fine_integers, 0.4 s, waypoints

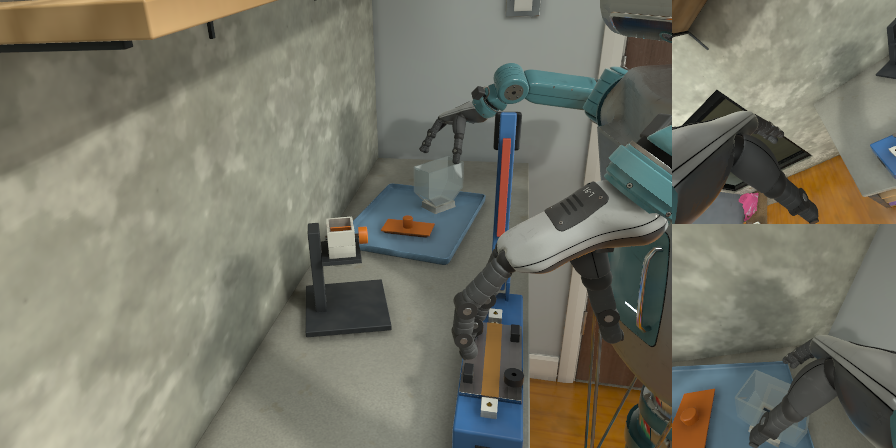R 361 -529 145, 42 27 -86, 55 -84 0, 96, tips 16 -12 123, 21 101 126, 4 104 125. L 407 375 316, 0 0 -100, -100 0 0, 96, tips 15 12 123, 21 -106 124, 4 -106 125. Base. Camera 543 755 619, 5 -89 -45, -100 -2 -7
36148,-52935,14528,-27797,-8288,-7493,9600,1553,-1178,12319,2098,10087,12575,389,10409,12512,40651,37490,31590,22212,-22213,3,9600,1518,1201,12309,2118,-10566,12424,410,-10619,12530,0,0,0

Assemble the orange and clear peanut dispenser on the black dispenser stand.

36154,-52916,12990,-27810,-8282,-7559,8827,1556,-602,12488,2179,10139,12557,397,9629,12529,40654,37476,31583,22209,-22214,5,9600,1518,1201,12309,2118,-10566,12424,410,-10619,12530,-23,-60,-4
